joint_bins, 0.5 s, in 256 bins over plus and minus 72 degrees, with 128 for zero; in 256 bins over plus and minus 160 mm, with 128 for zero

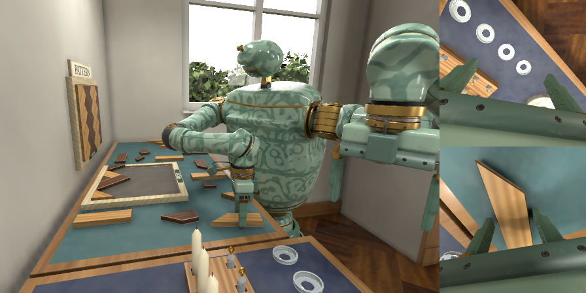R joints 89 -8 -87 92 -143 116 102, 385 120 24, -1 1 -100, -67 -74 0, 63. L joints 120 73 -86 94 152 -142 78, 482 456 213, -1 0 -100, 0 100 0, 110. Torso joints 212. Base. Camera 895 521 378, -70 -68 -23, -70 71 3

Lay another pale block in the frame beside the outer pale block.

130 128 129 128 129 129 128 90 128 128 128 128 128 128 128 255 128 128 128 128
